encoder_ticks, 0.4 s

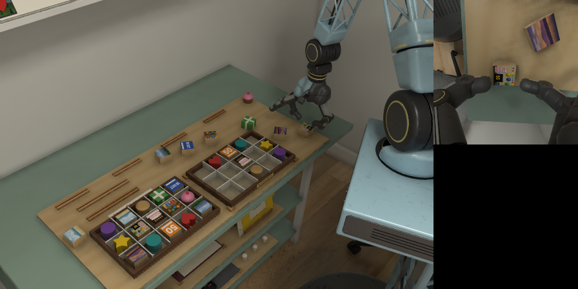R joints 58 39 7 129 -13 11 -24, 371 -381 63, 4 0 -100, 96 -27 4, 44, tips 0 -35 158, 30 124 157, 0 32 161, -30 125 157. Torso joints 558. Base. Camera 170 917 987, 30 -72 -63, -92 -40 2
2705,2490,2125,3518,1904,2172,1771,44,0,-35,158,30,124,157,0,32,161,-30,125,157,558,0,0,2048

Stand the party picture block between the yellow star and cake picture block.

2687,2511,2107,3517,1900,2147,1776,44,0,-35,158,30,124,157,0,32,161,-30,125,157,558,0,0,2048
